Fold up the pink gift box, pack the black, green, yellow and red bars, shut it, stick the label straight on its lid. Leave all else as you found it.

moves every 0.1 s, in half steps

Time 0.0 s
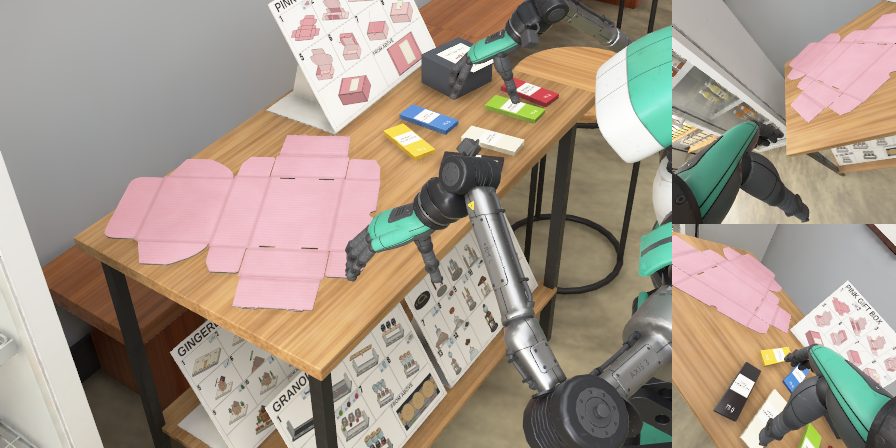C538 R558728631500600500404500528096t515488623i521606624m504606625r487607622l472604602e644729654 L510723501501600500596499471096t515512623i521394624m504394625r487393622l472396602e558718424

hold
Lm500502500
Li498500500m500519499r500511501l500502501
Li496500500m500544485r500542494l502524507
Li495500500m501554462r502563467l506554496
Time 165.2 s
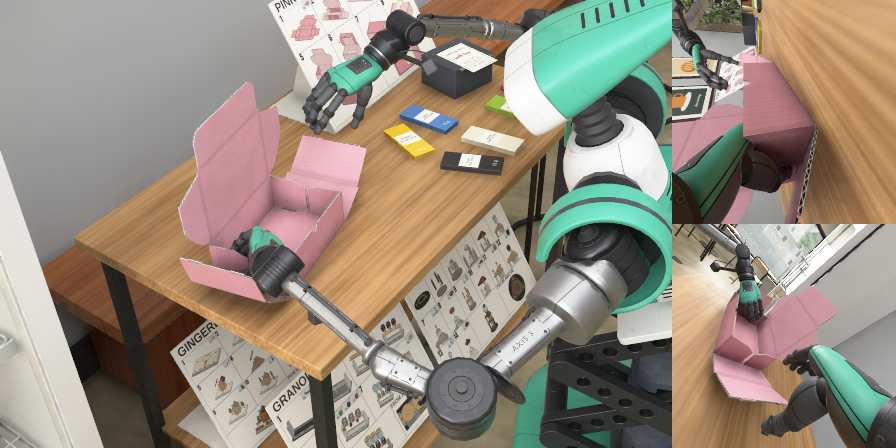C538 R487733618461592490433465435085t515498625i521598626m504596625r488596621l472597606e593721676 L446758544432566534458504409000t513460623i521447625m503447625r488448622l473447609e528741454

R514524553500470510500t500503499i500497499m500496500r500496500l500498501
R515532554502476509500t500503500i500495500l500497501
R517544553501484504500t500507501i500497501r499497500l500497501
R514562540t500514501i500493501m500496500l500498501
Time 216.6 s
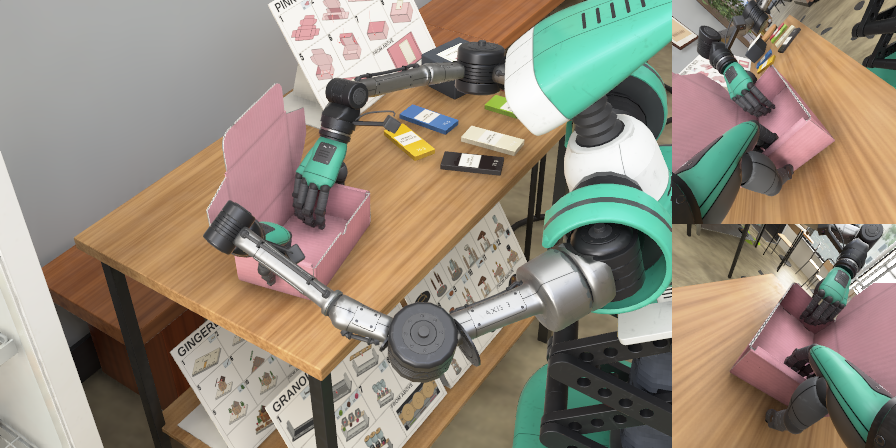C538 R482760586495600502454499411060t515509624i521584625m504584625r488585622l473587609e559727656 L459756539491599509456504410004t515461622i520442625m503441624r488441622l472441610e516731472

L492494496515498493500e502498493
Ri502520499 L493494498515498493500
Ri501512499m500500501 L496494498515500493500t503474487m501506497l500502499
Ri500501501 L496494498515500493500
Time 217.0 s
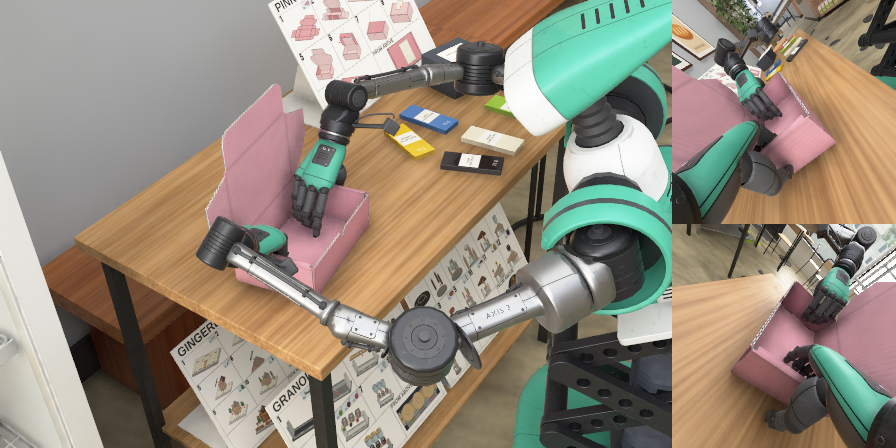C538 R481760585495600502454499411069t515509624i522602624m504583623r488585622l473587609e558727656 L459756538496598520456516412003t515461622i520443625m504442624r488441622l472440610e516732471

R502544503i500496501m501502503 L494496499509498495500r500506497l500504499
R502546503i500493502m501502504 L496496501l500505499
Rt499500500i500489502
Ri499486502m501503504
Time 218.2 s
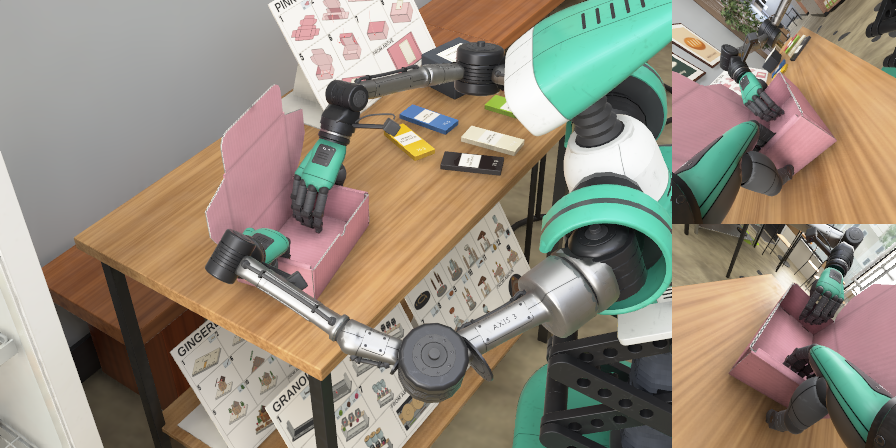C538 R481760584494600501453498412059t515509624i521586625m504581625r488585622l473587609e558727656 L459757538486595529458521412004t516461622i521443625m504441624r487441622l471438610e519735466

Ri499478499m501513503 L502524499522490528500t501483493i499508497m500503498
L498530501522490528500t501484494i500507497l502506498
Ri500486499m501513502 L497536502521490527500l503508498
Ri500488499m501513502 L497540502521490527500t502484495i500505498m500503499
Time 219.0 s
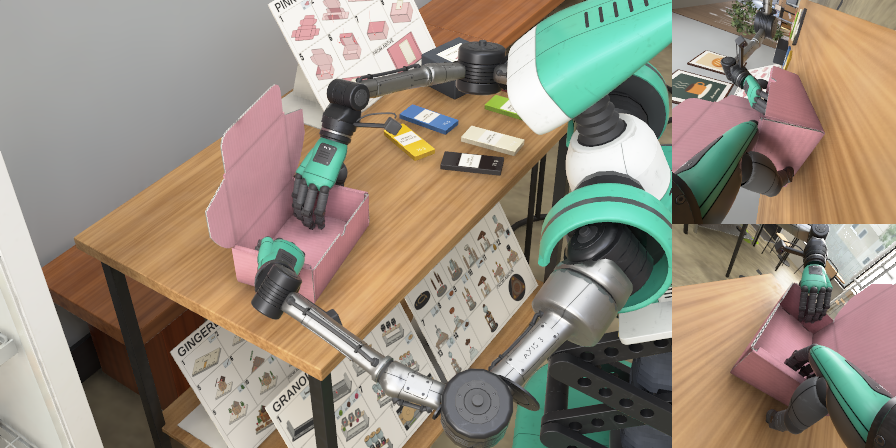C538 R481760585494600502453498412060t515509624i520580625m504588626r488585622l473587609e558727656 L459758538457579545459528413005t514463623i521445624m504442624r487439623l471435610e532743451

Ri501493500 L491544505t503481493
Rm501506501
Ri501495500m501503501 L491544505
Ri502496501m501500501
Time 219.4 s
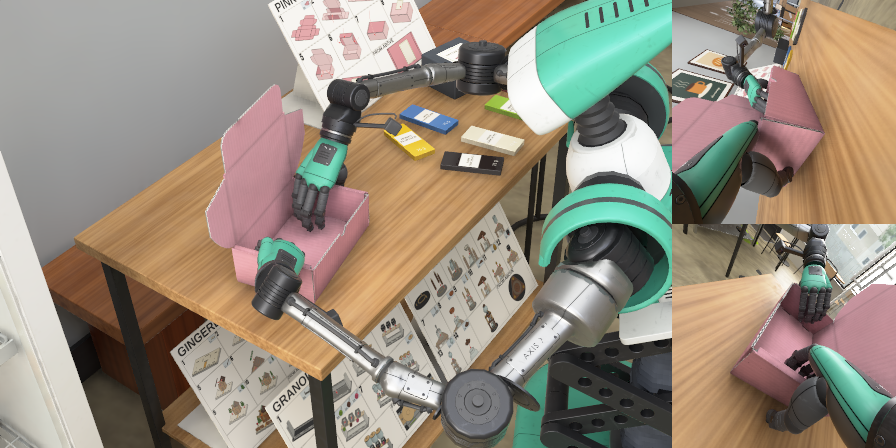C538 R481760585493600501453498412063t515509624i520579625m504594626r488585622l473587609e558727656 L459758538458579545460528413005t514463623i521445623m504442624r487439623l471434611e532744451

Ri502497501m501497501
Ri502498501m501495501
Ri502499501m501493501
Ri503500501m501491500 Lt503482494i500506498
Ri503501501m500489500 L490546503t503484494i500505498m500502499
Rm500488500 L490548503t503484495
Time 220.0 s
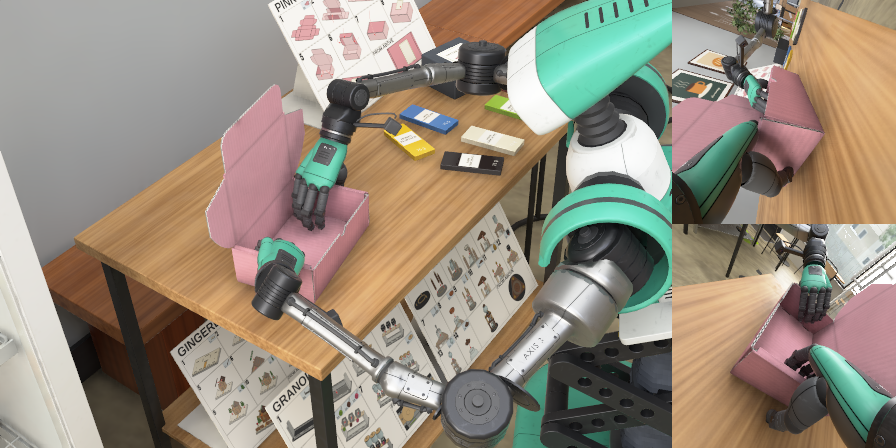C538 R481760585494600501453498412061t515509624i520580625m504590626r488585622l473587609e558727656 L458759538457579545460528413005t514463623i521445624m504441624r487439623l471434611e532744451

Ri503502502m500489500 Lt503485495i499504498r501505498
Ri503503502m500489500 L491550505t503486495
Ri504504501 Li499504499
Ri504504501m500496499 L491550505t503486496
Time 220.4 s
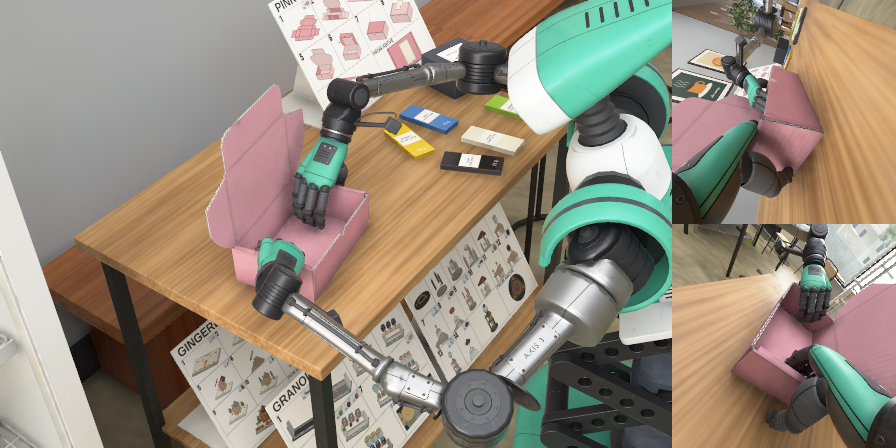C538 R481760585494600502453499412056t515509624i520581625m504579626r488585622l473587609e558727656 L458759538457579545460528413005t514463622i520445624m504441624r488439623l471434611e532744451

Ri504504501m500503499 L491550505
Ri504505501
Rm500505500 L491552505t503486496m500501500
Ri504505501
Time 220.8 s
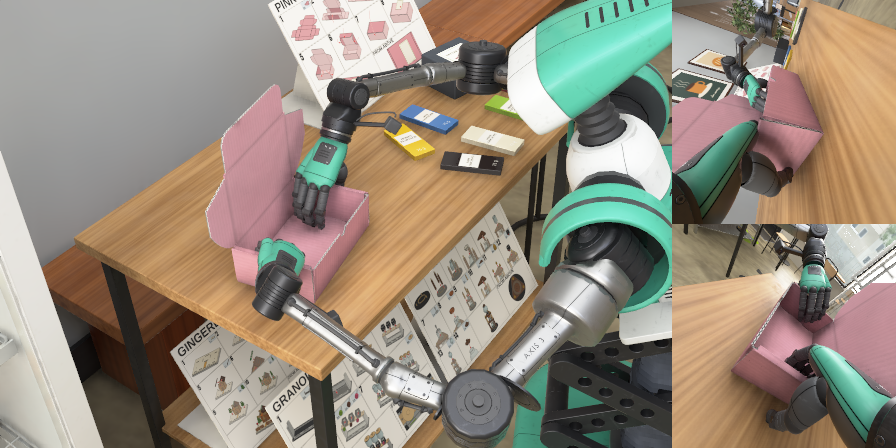C538 R481760585494600502453499412058t515509624i521582625m504583625r488585622l473587609e558727656 L459759538457579545460528413005t513464623i520445624m504441624r488439623l471434611e532744451

Ri504505501
Ri504506501
hold
hold
R500534497i505507501
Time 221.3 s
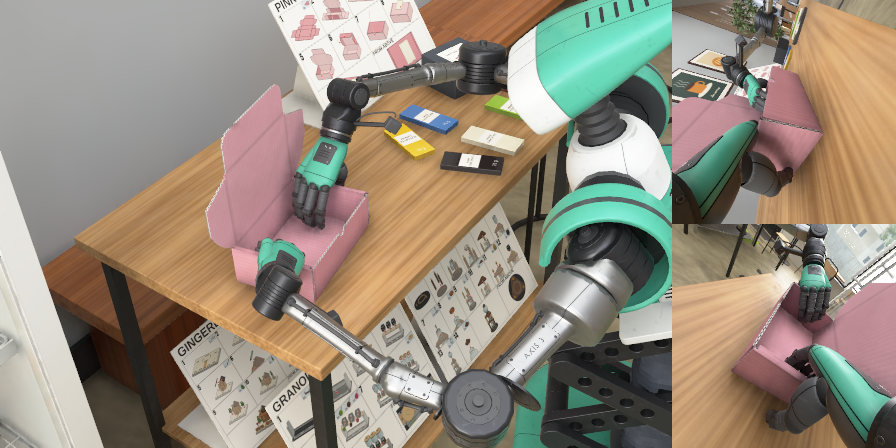C538 R481760586494600502453499412059t515509624i521583625m504584625r488585622l473587609e558727656 L459759538457579545460528413005t513464623i520445624m504441624r488439623l471434611e532744451

R499518496 Lt504487496
R498502494 Li500503499
R496486495 Lt503490497i500502499r500503499l501504499
R495470497 Lt501497499i500501500m500501500r500501500l500502500
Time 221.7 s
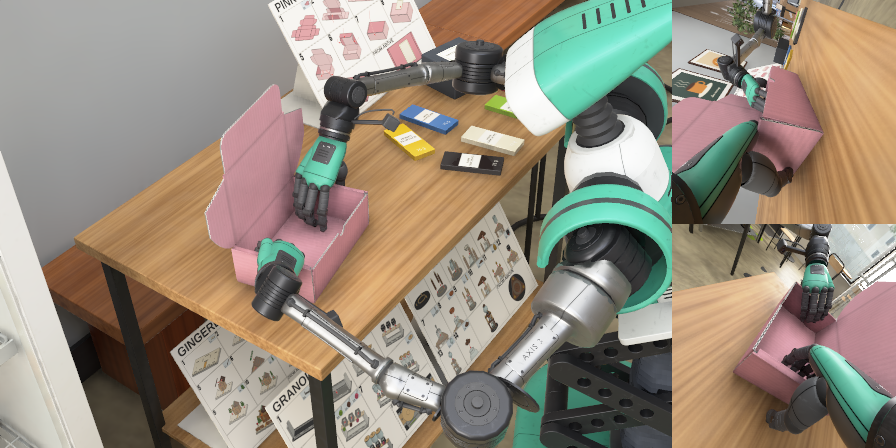C538 R482758585498600505453503412062t515509624i525589626m504584625r488585622l473587609e557726655 L458759538458579545460528413006t513464623i521444624m504441624r488439623l471434610e532744451

R493464498i497498499 Lt500501500i499500500m500499500r500499500l500499500
R493466498i496496499 Lt500502500i500499500r500499500l500499500
R492466496i496496499 Lt500499500i500500499
R492466496e495476494 Lt500499500i500499500m500499500l499499500
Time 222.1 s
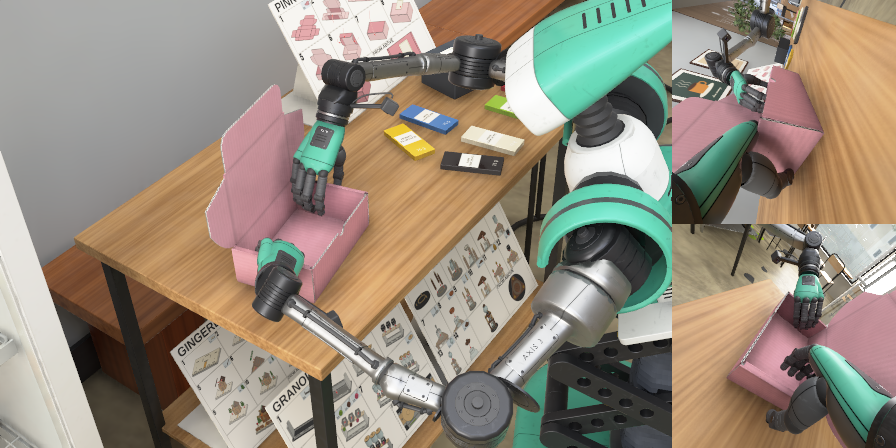C538 R482749585498600506454505411061t515509624i522586625m504584625r488585622l473587609e555722653 L458759539457578545460529413009t513466623i520444624m504440624r488438623l472433611e533744451

R492468499 L493544501t500503500i500496500m500496500r500496500l500497500
R492472499 L494512499l500496499
R495474497 L497472500
R502468496502498499500 L500432497t501502500i500496501m500498500r500498499
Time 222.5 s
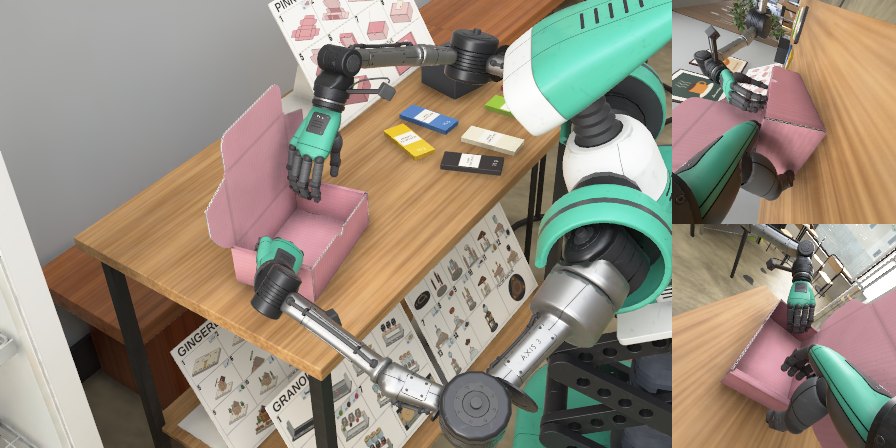C538 R481742584498600507454505412060t515509624i521585625m504584625r488585622l473587609e554718652 L458756539457578545460528413015t513469623i520440624m504437624r488434623l472429610e532743451

R513460497504494499500 L508408494t501502501i500496501m500498501l500501500
R526470494506494501500 L518414488502500496500t501502501i501496501r500500499
R529488492504494499500 L520432484501498489500t501502501l500502500e497468490
R519502495 L513462487500498490500
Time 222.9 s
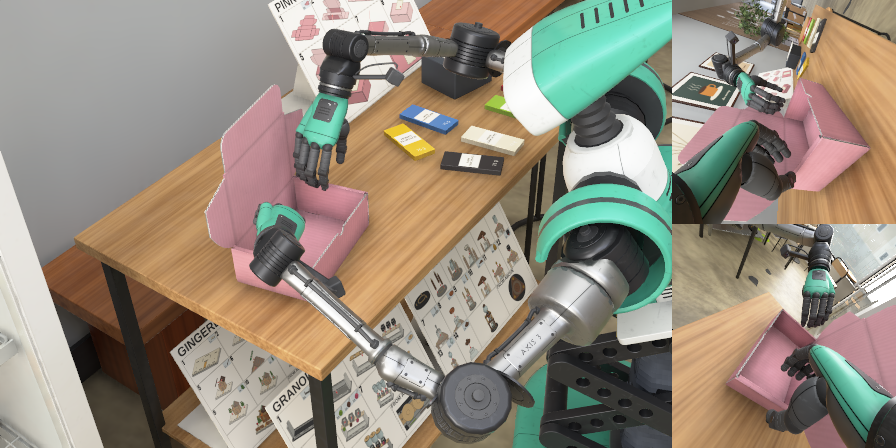C538 R485735583498599510457508410060t515509624i521585625m504584625r488585622l473587609e554714651 L461738536458578546461530413021t514471624i521436625m504435625r488433622l472430610e531737449

Li500499500l500501499
hold
Ll500501500
hold
hold
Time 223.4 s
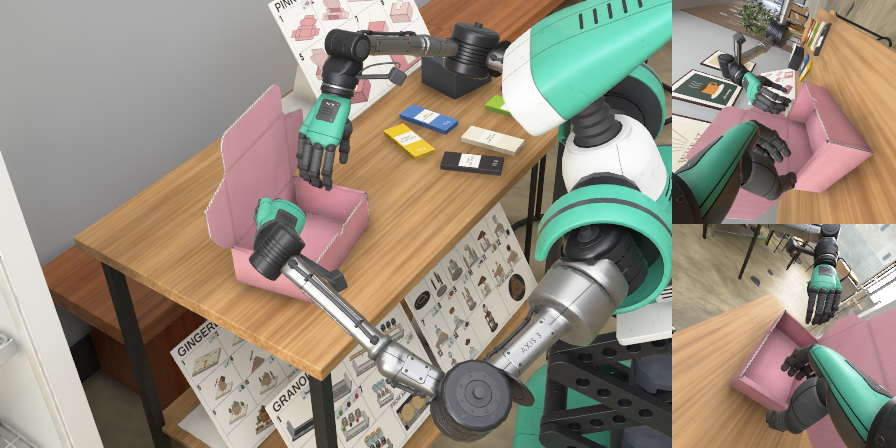C538 R486735583498599510458508410060t515509624i521585625m504584625r488585622l473587609e554714652 L461736535459579546462531413022t514472624i521435625m504435625r488433622l472432609e531736449

R501504502 L503502500
L506502501
R503504500
L503502500
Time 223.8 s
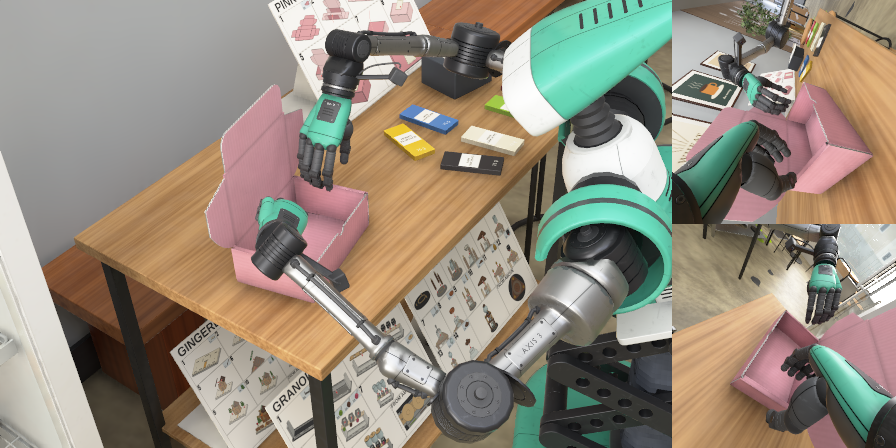C538 R486735583498600510458508410060t515509624i521585625m504584625r488585622l473587609e554715652 L462736536459579546462531413022t514472624i521435625m504435625r488433622l472432609e531736449

hold
hold
L500500500
R502492499e500500497 L500490500e499504508
R503474500501500502500e501498489 L502474499501500502500e501502517
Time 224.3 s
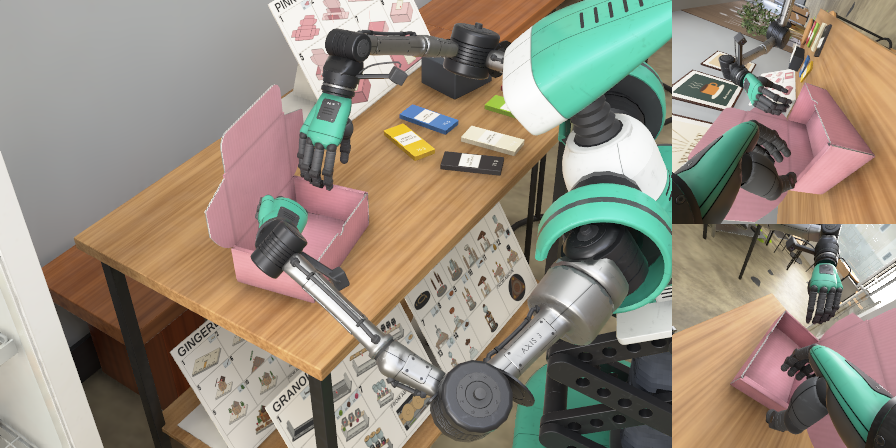C538 R486734583498599510458508410060t515509624i521585625m504584625r488585622l473587609e554715652 L462734536459579546462531413022t515472624i521435625m504435625r488433622l472432609e531736449

R503458500e503488482 L504458499e504488525
R504448499500500503500e506478475 L504448499e505476529
R504442499e506472472 L503442500498500501500e504468530
R500452500e507468477 L500452500e507464525
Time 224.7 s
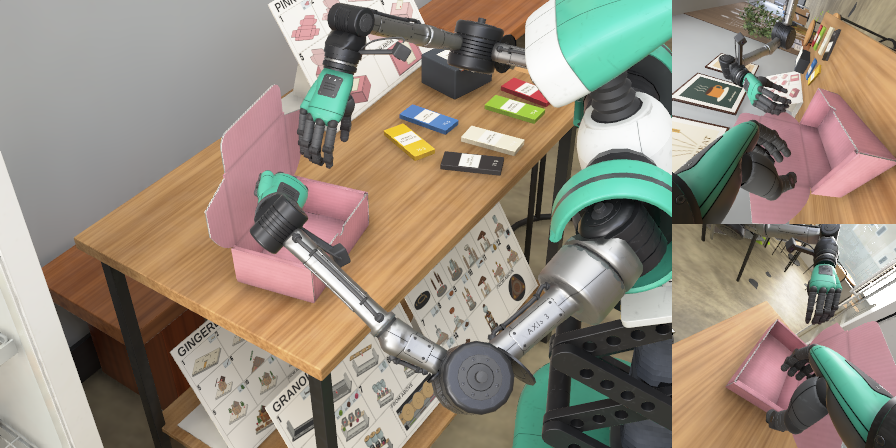C538 R487721583496599510458507410060t515509624i521585625m504584625r488585622l473587609e555710647 L463722535458578546461531413022t515472624i521435625m504435625r488433622l472432609e532731455

R498460501e508464478 L500458500500500500500e509462521
R498462501e509462480 L500462500e509460518
R500460500e511462481 L500462500e509460518
R502464499e511464481 L500464500e509460518
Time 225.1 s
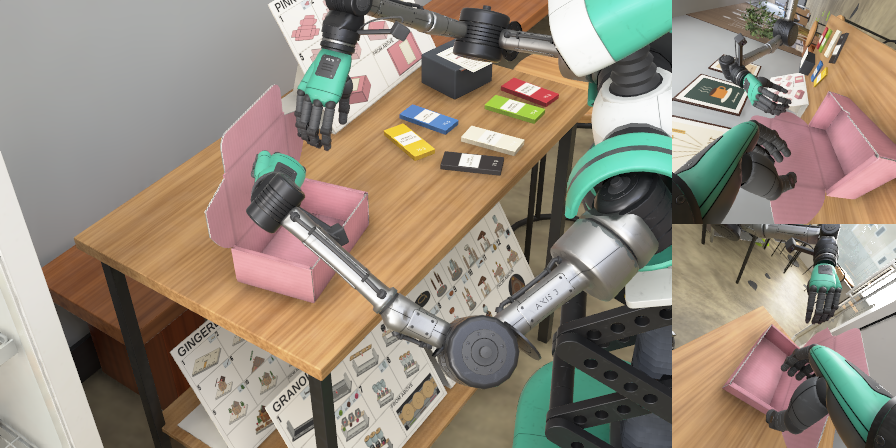C538 R487713583497599510458508410060t515509624i521585625m504584625r488585622l473587609e557702643 L463713535458578547461531413022t515472624i521435625m504435625r488433622l472432609e534723459

R500464500e509464480 L498464501e509458518
R498464501e508464478 L498462501e509458521
R498464501e507464477 L500464500499500498500e509460521
R500468500500500497500e508468475 L500468500e509462521
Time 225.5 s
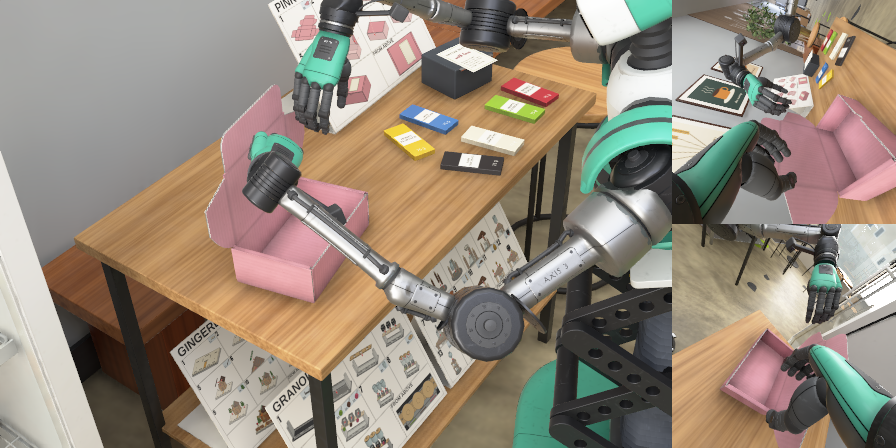C538 R487705583497599510458508410060t515509624i521585625m504584625r488585622l473587609e559694638 L462705536459578546461531413022t515472624i521435625m504435625r488433622l472432609e536714463

R497478500e510472477 L498480501499500498500e512466521
Re505490481 L497494500e508484519
R498502501 L498502501e503500513
L498506501
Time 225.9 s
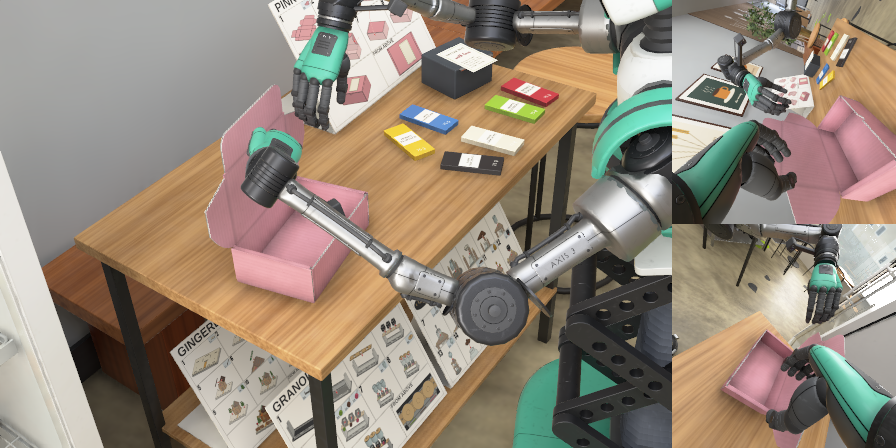C538 R486704583498599510458508410060t515509624i521585625m504584625r488585622l473587609e561691634 L462704536459579546461531413022t515472624i521435625m504435625r488433622l472432609e537710467

hold
hold
R508498501
R534518517497498500500r500501500
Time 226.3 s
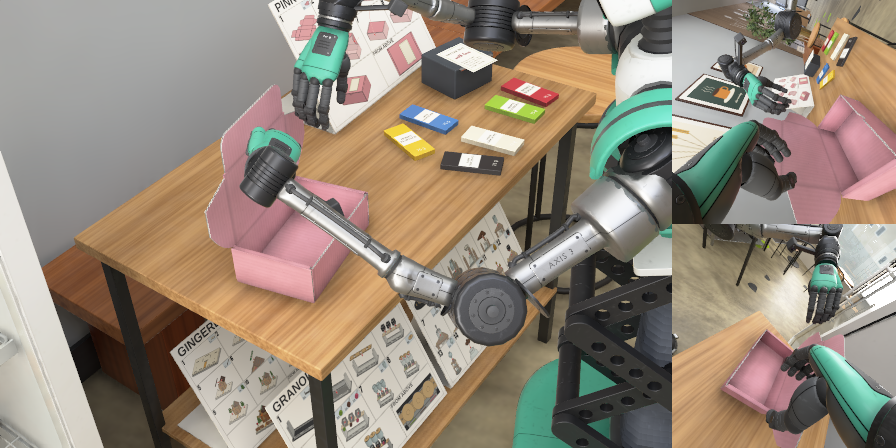C538 R487704584498599510458508410060t515509624i521585625m504584625r488585622l473587609e561692635 L462704536459579546461531413022t515472624i521435625m504435625r488433622l472432609e537710467

R560538537497496500500m500501500l500501500
R573548547497494500500
R577548546496494498500
R579548544498494497500
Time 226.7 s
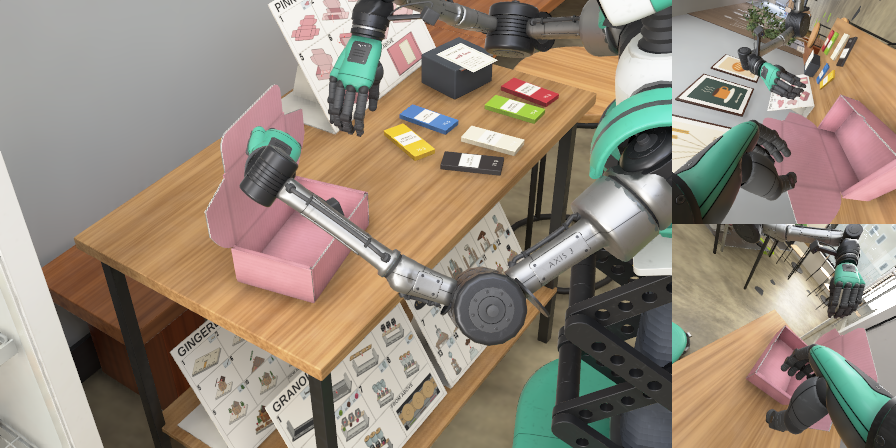C538 R503714593498600507461506408061t515509624i521585625m504585625r488585622l473588609e572702647 L462704536459579546461531413022t515472624i521435625m504435625r488433622l472432609e537710467

R577548546498494497500t500499500i500501500
R576548544498494497500
R576548544496494498500m500501500r500501500
R577548546496494498500
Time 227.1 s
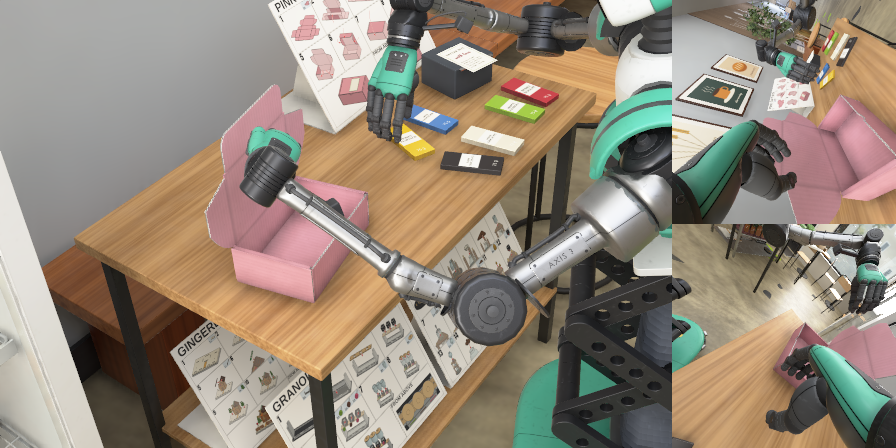C538 R519725602498600504465504406062t514509624i521586625m504585625r488586622l473588609e590709658 L462704536459579546461531413022t515472624i521435625m504435625r488433622l472432609e537710467

R577548546498494497500l500501500
R576548544499494498500
R575548542499494498500t501499500
R576548544496494498500
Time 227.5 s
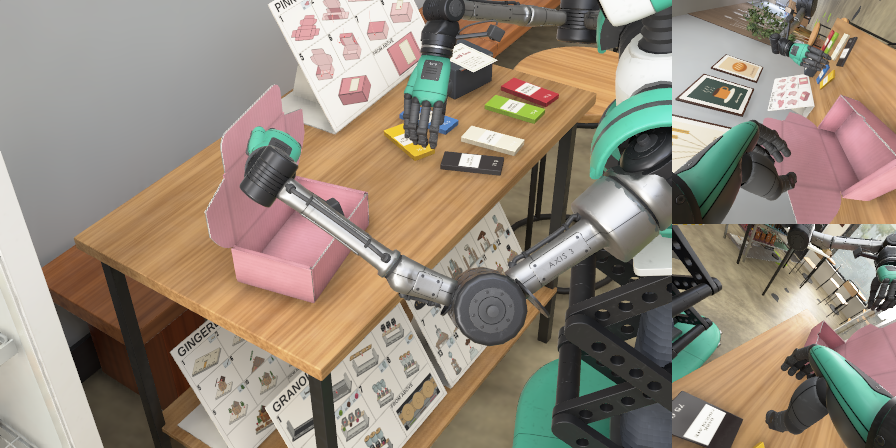C538 R533734611498600503469503405062t515508624i521586625m504586625r488586622l473589609e611709667 L462704536459579546461531413022t515472624i521435625m504435625r488433622l472432609e537710467

R576550544496494498500t500499500i500501500m500501500r500501500
R576550544498494497500
R572550542498494497500
R552558530
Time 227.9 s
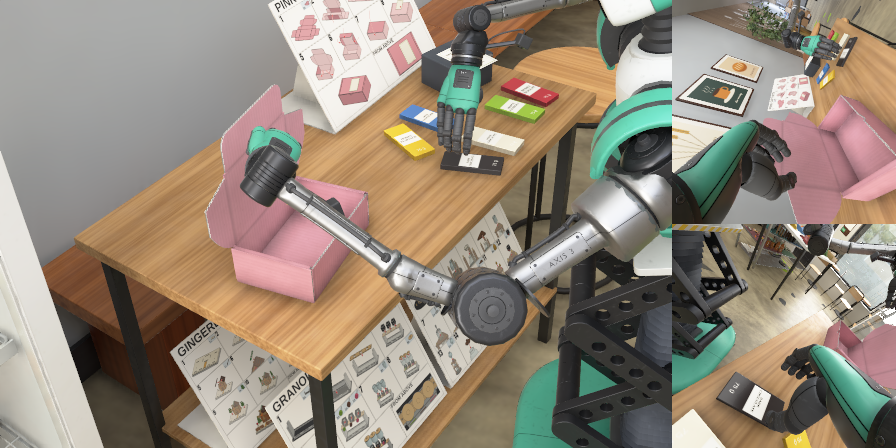C538 R551746621500600500473500404064t515508624i521586625m504587625r488587622l473589609e631694672 L462704536459579546461531413022t515472624i521435625m504435625r488433622l472432609e537710467

R531564519499498498500
R515544509
hold
hold
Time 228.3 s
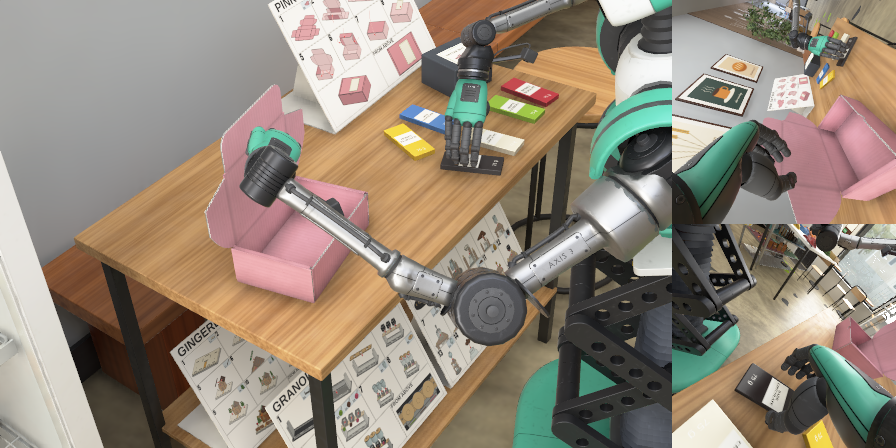C538 R554754623500600500474500404064t515508624i521586625m504587625r488587622l473589609e634689673 L462704536459579546461531413022t515472624i521435625m504435625r488433622l472432609e537710467

hold
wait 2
R500496500
R500494500
hold
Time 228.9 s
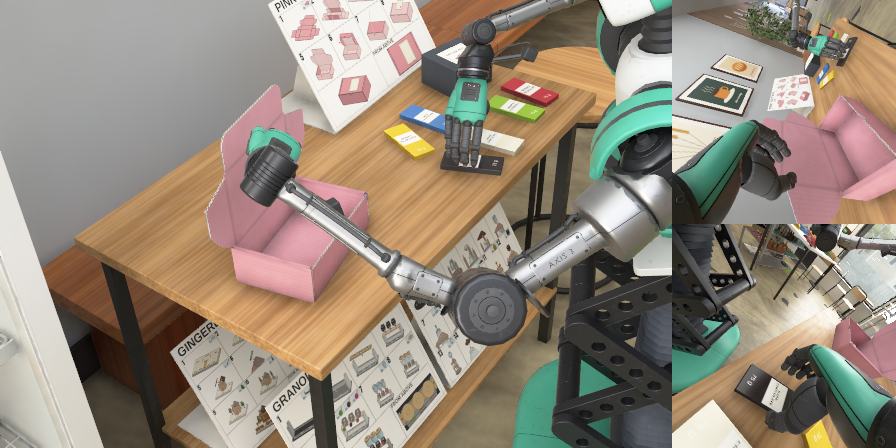C538 R554753623500600500474500404064t515508624i521586625m504587625r488587622l473589609e634689673 L462704536459579546461531413022t515472624i521435625m504435625r488433622l472432609e537710467

hold
hold
R500502500
R500506500500498500500
R502510499
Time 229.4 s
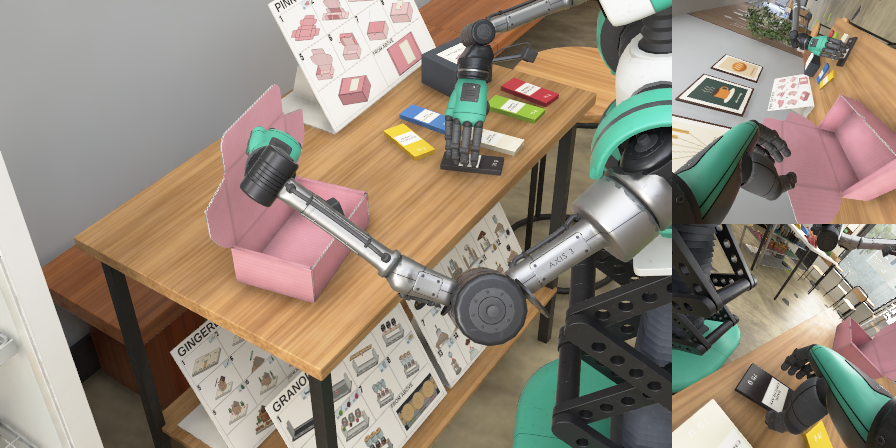C538 R554754623500600500475500403064t515508624i521586625m504587625r488587622l473589609e634690673 L462704536459579546461531413022t515472624i521435625m504435625r488433622l472432609e537710467

R502510499
R500510500
R500510500
R500510500500498500500
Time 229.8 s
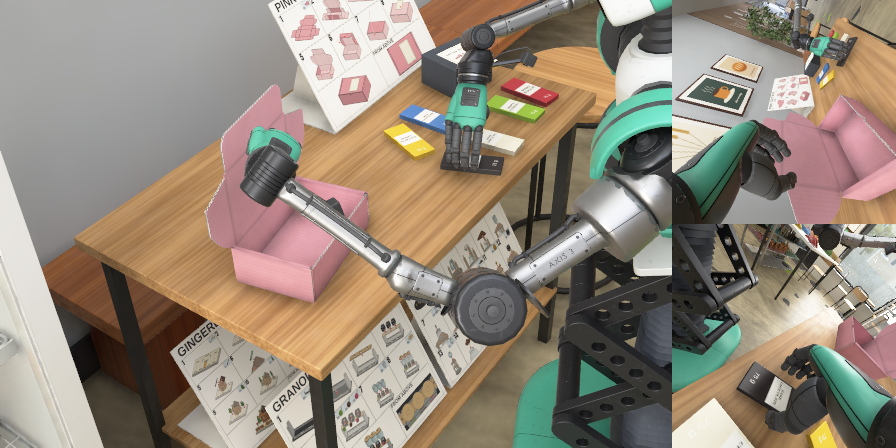C538 R554756622500600500475500403064t515508624i521586625m504587625r488587622l473589609e634692672 L462704536459579546461531413022t515472624i521435625m504435625r488433622l472432609e537710467

R502512499
R502512499
R501512502
R500510500
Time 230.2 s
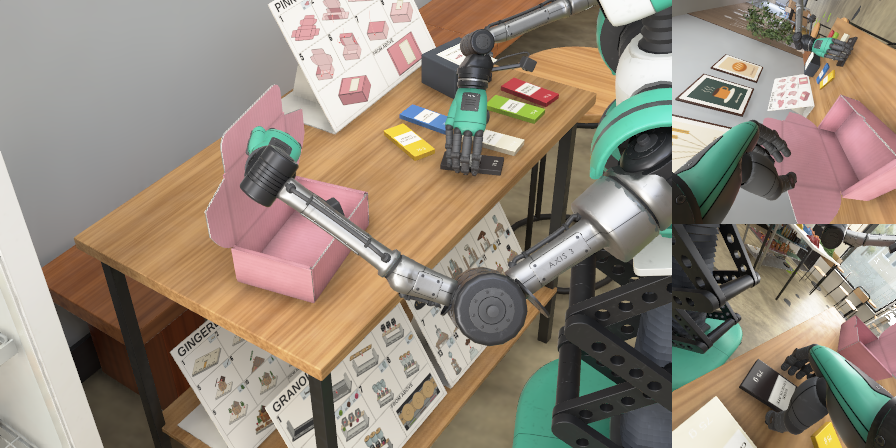C538 R554759623500600500475500403064t515508624i521586625m504587625r488587622l473589609e634694672 L462704536459579546461531413022t515472624i521435625m504435625r488433622l472432609e537710467

R500510500501498502500
R500510500
R500510500
R500498500
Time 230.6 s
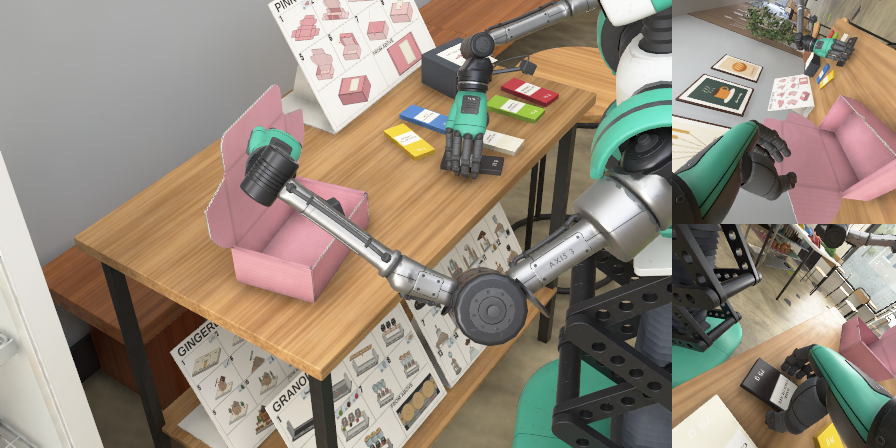C538 R554760622499600500476500403064t515508624i521586625m504586625r488587622l473589609e634695672 L462704536459579546461531413022t515472624i521435625m504435625r488433622l472432609e537710467

hold
hold
hold
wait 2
Rt500501500i500499500r500498500l500499500 L500498500
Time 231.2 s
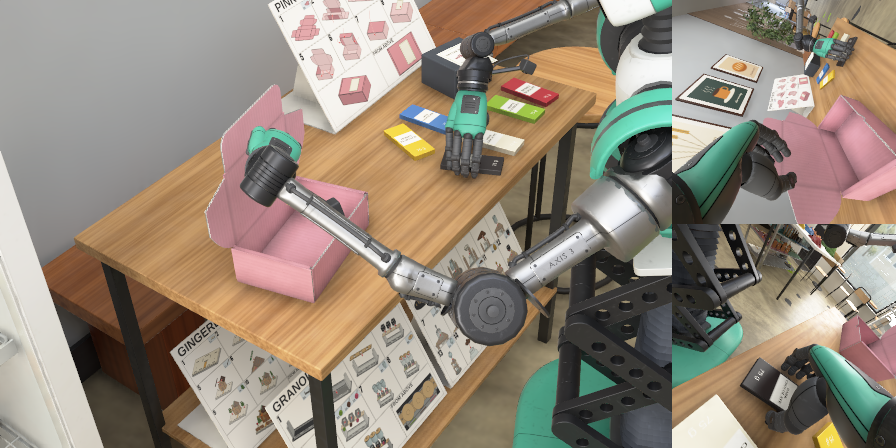C538 R554760622500600500476500403064t515508624i521586625m504587625r488587622l473589609e634695672 L462704536459579546461531413022t515472624i521435625m504435625r488433622l472432609e537710467

Rt500506500i500496500m500499500r500496500l500495500 L500496500
R500498500t501511500i500494500m500497500l500496500
Rt501510500i500494500r500495500l500496500 L500496500
Rt501512499i500493500m500495500r500494500l500496500 L500496500
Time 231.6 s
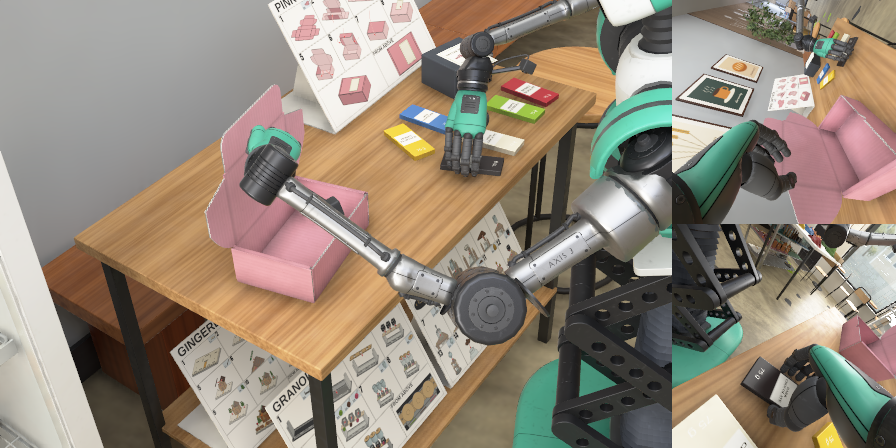C538 R554760622500600500476500403051t516516624i521581625m504584625r488582622l473584610e634695672 L462703536459579546461531413022t515472624i521435625m504435625r488433622l472432609e537710467

R500498500t500508499i500494500m500495500r500494500l500494500 L500496500
Rt500510499i500493500m500495500 L500496500
Ri500492500r500498499 L502496499
Rt500513498i500490499m500496500r500498499l500497500 L502496499
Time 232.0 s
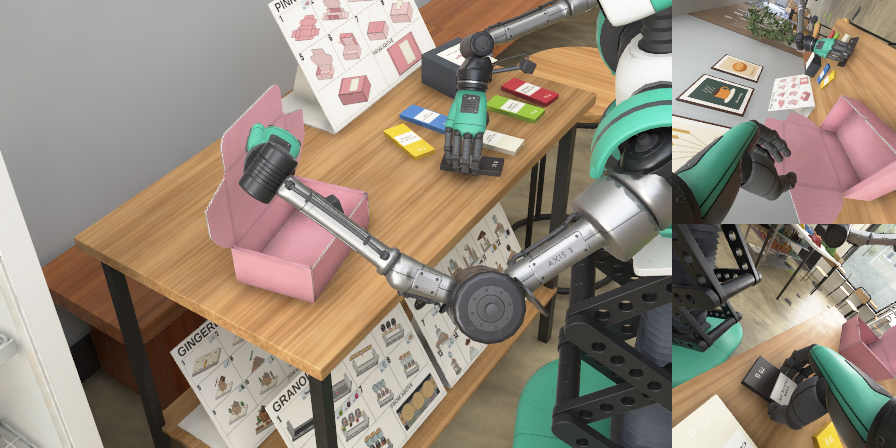C538 R554760622500600500476500403046t516518624i521579626m504580625r488578622l473578609e634695672 L462702536459579546461531413022t515472624i521435625m504435625r488433622l472432609e537709468

Rm500495500l500497500 L500496500
Rt500514497l500497500 L500496500
R502492499m500496499 L501496502
R499458498 L500496500
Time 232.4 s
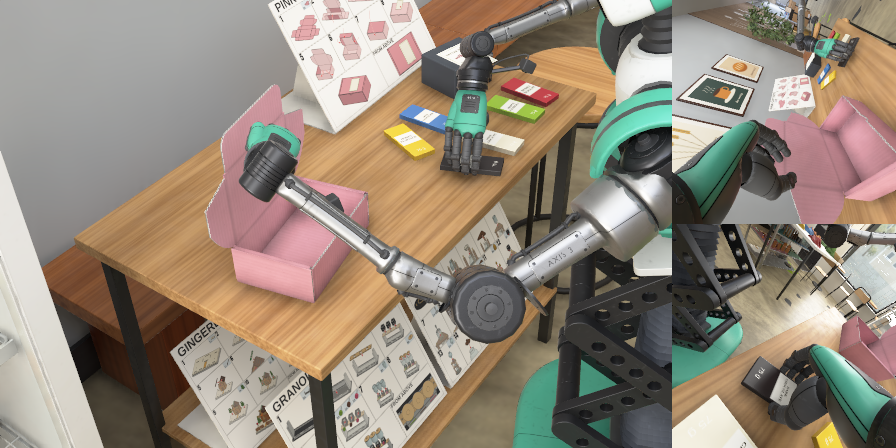C538 R554759622500600500476500403045t515518624i521579625m504579626r488578621l473575609e634694672 L462702536459579546461531413022t515472624i521435625m504435625r488433622l472432609e537709468

R492426493500502500500 L500496500
R473428478500514500500 L502496499
R452448462500526500500 L502496499
R436464452499534498500 L500496500500498500500
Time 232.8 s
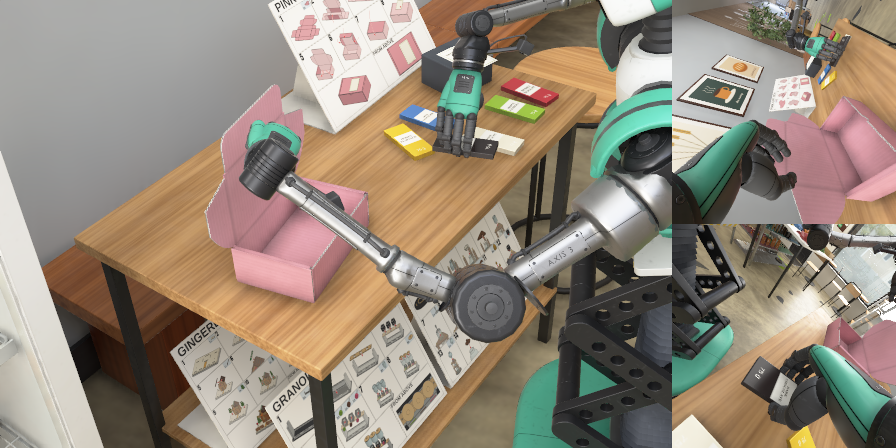C538 R548746618500600500467500406045t515518624i521578625m504579625r488578621l473574609e631696672 L462701536459579546461531413022t515472624i521435625m504435625r488433622l472432609e536709468

R432472450500536500500 L498496501
R432476450500536500500 L500496500
R434478450498538501500
R437480450498538501500 L502496499
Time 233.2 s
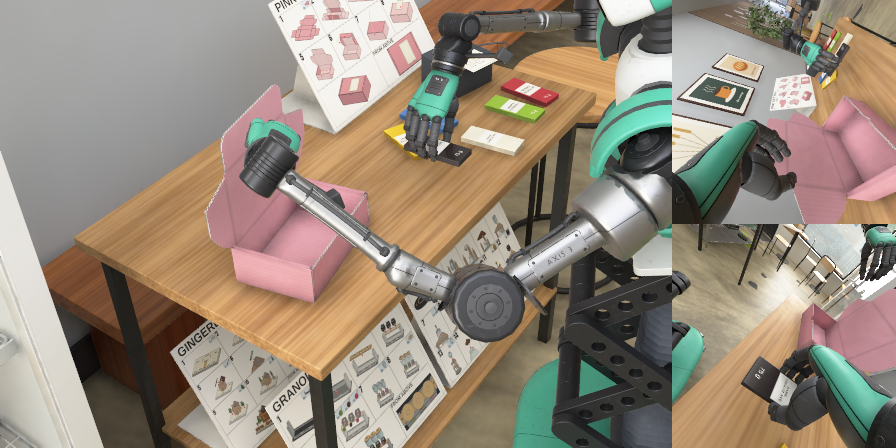C538 R533741607501600500443500418045t515518624i521579625m504579625r488578621l473574609e617710667 L462700536459579546462531413022t515472624i521435625m504435625r488433622l472432609e536709468

R438482452500536503500 L500494500
R440484453501536502500
R441486455500538500500 L500496500
R441488455498538501500 L500496500
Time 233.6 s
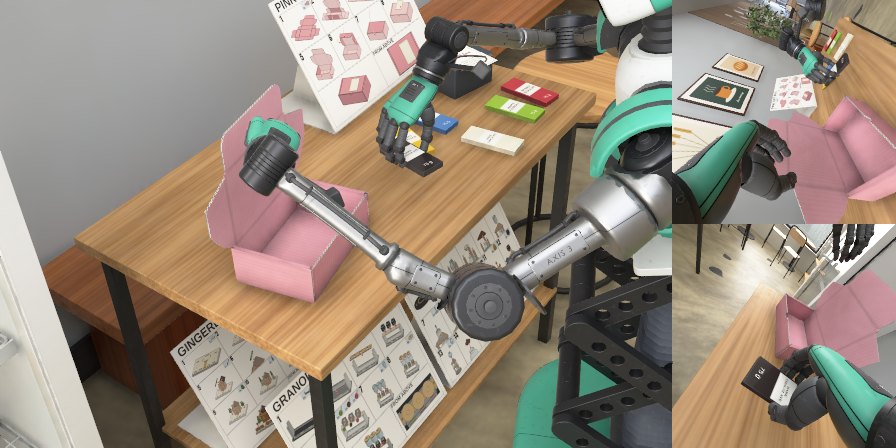C538 R520737597501600500423501436045t515518624i521579625m504579625r488578621l473574609e602716660 L462700536459579546462531413022t515472624i521435625m504435625r488433622l472432609e536708468

R442490457500538503500 L500496500
R445492457501536502500 L500496500
R445492457500536500500 L500496500502500499500
R445494457500536500500 L500496500
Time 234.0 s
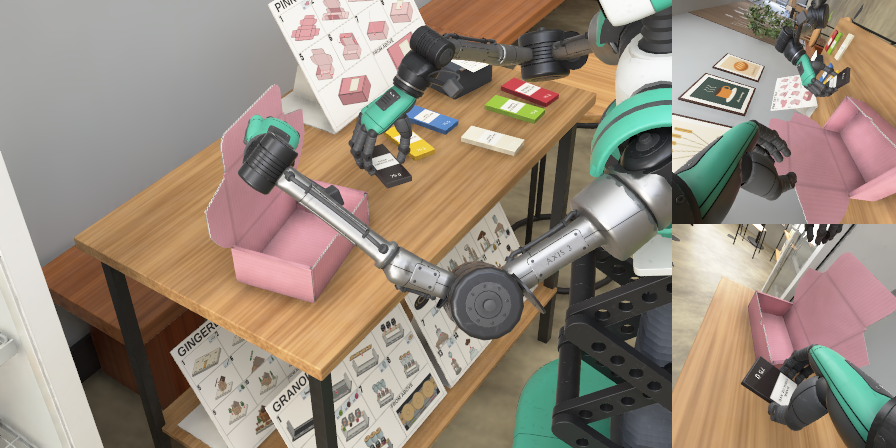C538 R508735588501600500409500459045t515518624i521578625m504579625r488578621l473574609e588719650 L462699536459579546462531413022t515472624i521435625m504435625r488433622l472432609e536708468

R443496458501536502500 L500496500
R443496458500536503500 L502494499
R446498458498538501500t501514498i500490499r500499500
R448500460500538500500 L500496500
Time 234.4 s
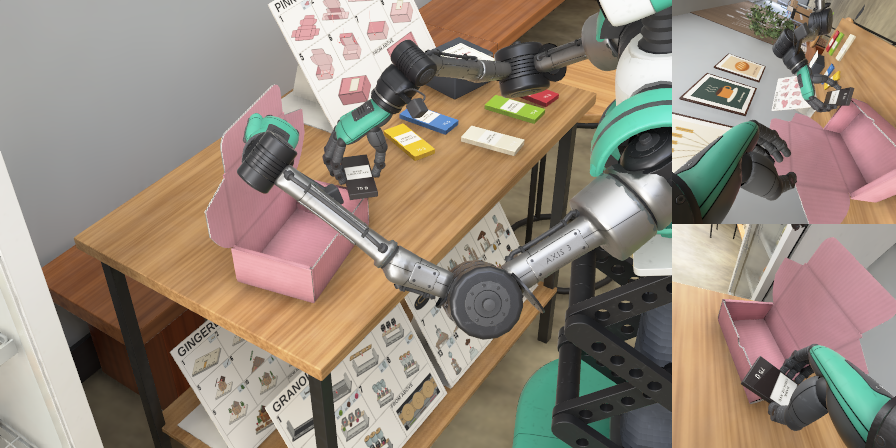C538 R496735578500600499401500486045t515518624i521578625m504579625r488578621l473574609e576720637 L462698536459579546462531413022t515472624i521435625m504435625r488433622l472432609e536708468

R446500458500536500500 L500496500499498498500
R446500458501536502500 L500496500
R446504458501536502500 L500496500
R445504460500536500500 L500496500
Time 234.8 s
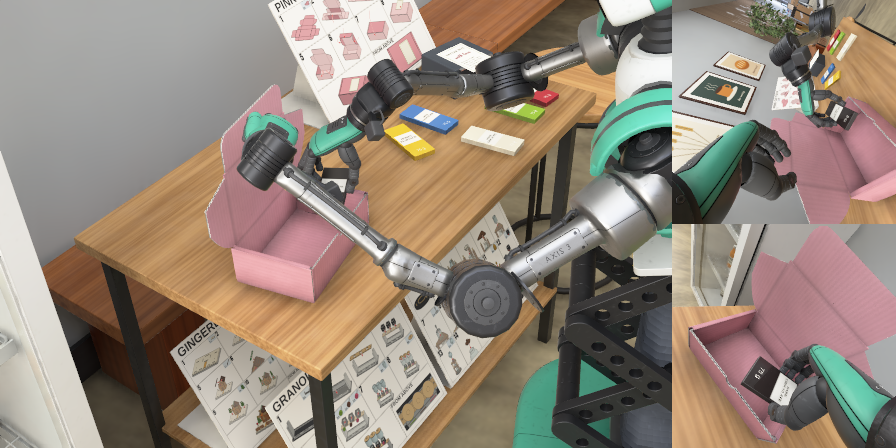C538 R484735569500600500401500513046t516518624i521578626m504578625r488578621l473574609e566717623 L461697536459579545463531412022t515472624i521435625m504435625r488433622l472432609e535707468

R445504460500536500500 L498496501
R446506458500536500500e463460428 L498496501
R450508463500534500500e466448435 L498496501
R468504479500522503500e480462462
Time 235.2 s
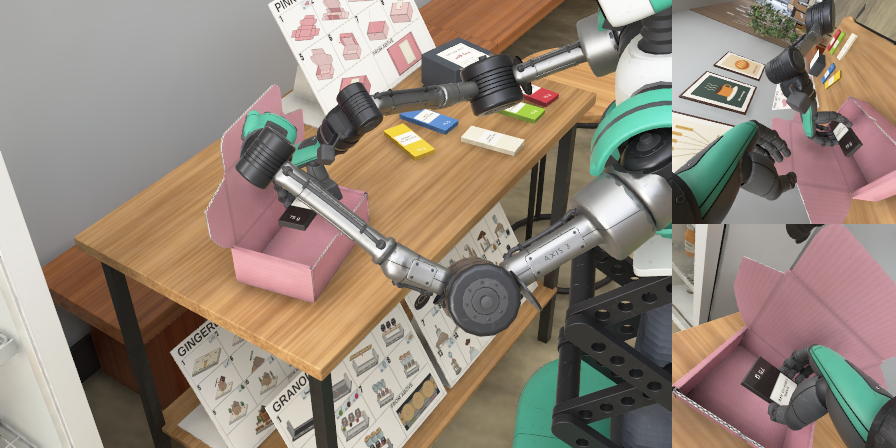C538 R472736561501600500408501538046t516518624i521578626m504578625r488578621l473574609e557708607 L461697536459579545463531412022t515472624i521435625m504435625r488433622l472432609e535707469

R489500493500508503500e493486488
hold
hold
hold
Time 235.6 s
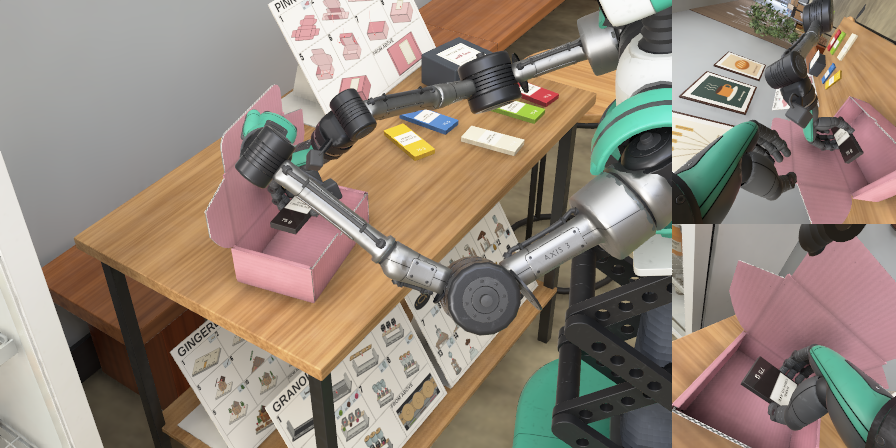C538 R471736560500600500409500542046t516518624i521578626m504578625r488578621l473574609e557706605 L461697536459579545463531412022t515472624i521435625m504435625r488433622l472432609e535706469

hold
L502496499
R501500502 L503494500
hold
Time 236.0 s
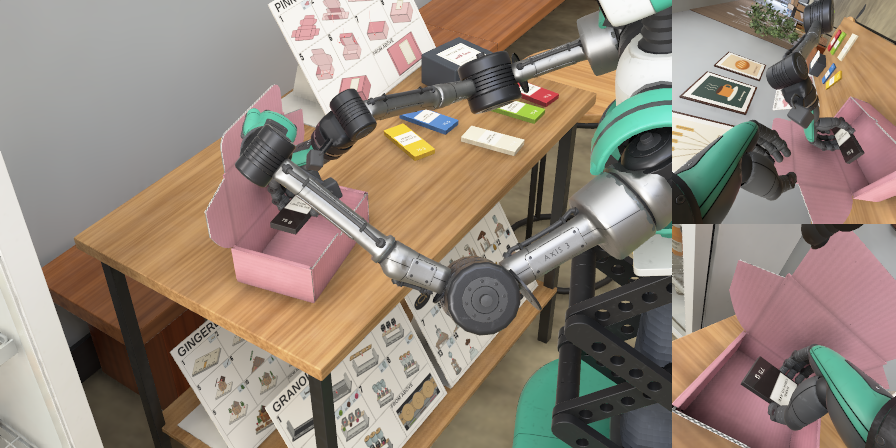C538 R471736560500600500409500541046t516518624i521578626m504578625r488578621l473574609e557706606 L461696536459579545463531412022t515472624i521435625m504435625r488433622l472432609e535706469

L502498499
hold
hold
R501536502t502515498i499491499e500498510
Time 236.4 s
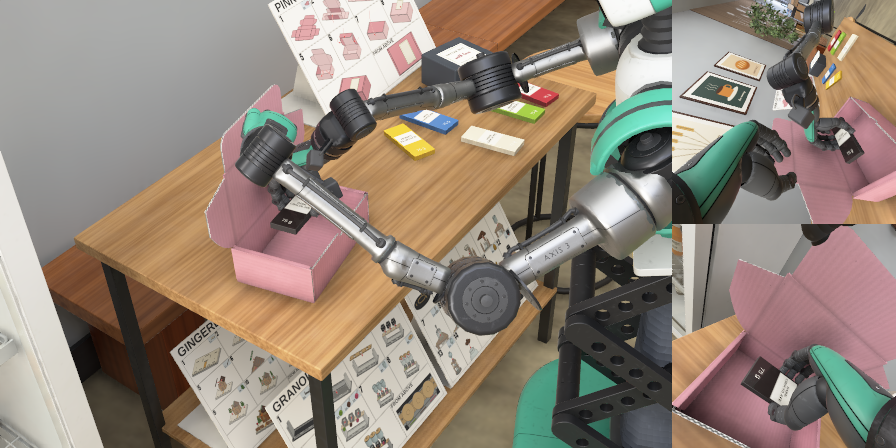C538 R471737560500600500409500541046t516518624i521578626m504578625r488578621l473574609e557706606 L461696536459579545463531412022t515472624i521435625m504435625r488433622l472432609e535706469

R500572503e499494518
R498586504e500496516
R498582504e501506504
R500564500500500500500e502506499
